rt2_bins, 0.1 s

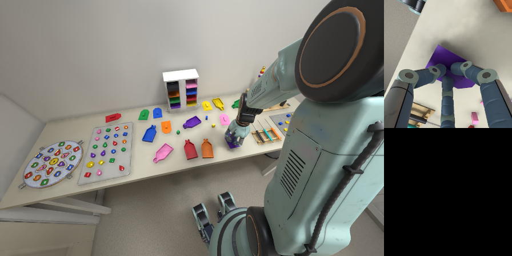R 306 -149 39, 0 0 -100, 100 -9 0, 9, tips 0 -12 146, 13 6 147, -11 5 147. Base. Camera 49 182 612, 57 -22 -79, -37 -93 0

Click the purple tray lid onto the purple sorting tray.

0 134 131 138 128 128 144 255 128 128 128 128 128 128 128 128 128 128 128 128
